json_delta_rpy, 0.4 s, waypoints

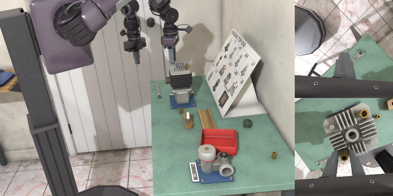R 519 20 210, 0 0 -100, -67 -74 0, 23. L 426 252 151, 0 0 -100, 97 25 0, 0. Base. Camera -99 -1223 755, 31 83 -47, 91 -41 -11

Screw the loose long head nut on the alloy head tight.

{"right": {"position": {"x": -0.9, "y": 0.3, "z": -0.5}, "rotation": {"roll": 0.1, "pitch": 0.2, "yaw": -14.2}, "grip": 0.00}, "left": {"position": {"x": -0.1, "y": 0.0, "z": 0.0}, "rotation": {"roll": 0.1, "pitch": 0.0, "yaw": 0.0}}, "base": {"forward": -0.1, "left": 0.1, "turn_left": 0.0}}
